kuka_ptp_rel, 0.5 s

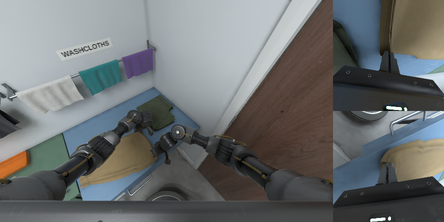R joints 38 5 -71 75 -59 -36 98, 401 72 848, -2 40 -92, -54 77 34, 3. L joints 37 7 -40 55 -44 -85 106, 578 203 848, 14 38 -91, -56 80 24, 3. Torso joints 930. Base. Head 0 50. Camera 127 0 1621, 64 0 -77, 0 -100 0

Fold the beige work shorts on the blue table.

R: PTP_REL {A1 -0.29, A2 0.94, A3 1.10, A4 3.31, A5 -0.80, A6 -0.35, A7 1.57}
R: GRIP(1.7)
L: PTP_REL {A1 -1.94, A2 1.54, A3 1.35, A4 6.26, A5 -1.65, A6 -2.38, A7 1.32}
L: GRIP(1.8)
